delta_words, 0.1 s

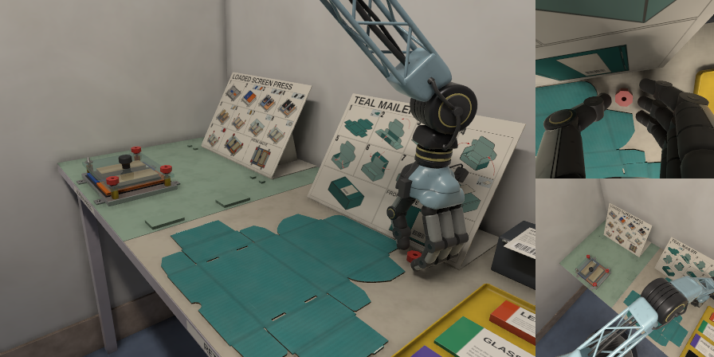R 293 402 664, 0 100 1, 44 1 -90, 42, tips 0 -34 176, 30 31 178, 0 32 178, -30 31 178. Base. Camera 435, 0 37 93, 100 -1 0

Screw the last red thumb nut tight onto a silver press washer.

R down 8 tipaway 0 open 1t500500500i500500500m500500500r500500500 B500500500
